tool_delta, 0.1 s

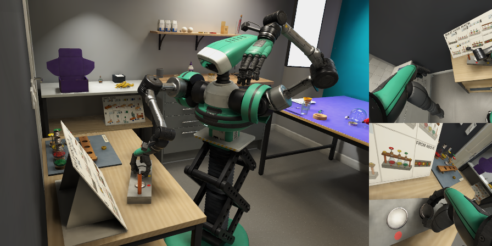R -150 605 1112, 0 100 1, -85 0 52, 37, tips 15 21 124, 24 73 125, 6 73 125, -10 42 58, -21 41 52. L 231 171 1004, 0 100 0, 64 0 77, 96, tips 15 12 123, 21 -106 124, 4 -106 125, -13 -107 122, -28 -104 102. Base. Camera 656, 2 32 95, 100 -5 0

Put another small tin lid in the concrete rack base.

R499499505500500500485t501506499i499496499m500498499r500500500l500500500 L500500500
